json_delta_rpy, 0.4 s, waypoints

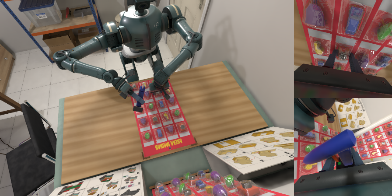R 536 -208 996, 79 49 -37, 47 -8 88, 45. L 437 -74 868, -25 3 -97, -14 -99 1, 39. Base. Camera 904 -301 1661, -49 16 -86, 39 92 -5

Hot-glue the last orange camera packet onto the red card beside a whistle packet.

{"right": {"position": {"x": 0.1, "y": -0.1, "z": 0.3}, "grip": 0.39}, "left": {"position": {"x": 0.2, "y": 0.3, "z": -1.9}, "rotation": {"roll": 0.2, "pitch": -0.1, "yaw": -0.8}, "grip": 0.49}, "base": {"forward": 0.1, "left": 0.1, "turn_left": 0.0}}
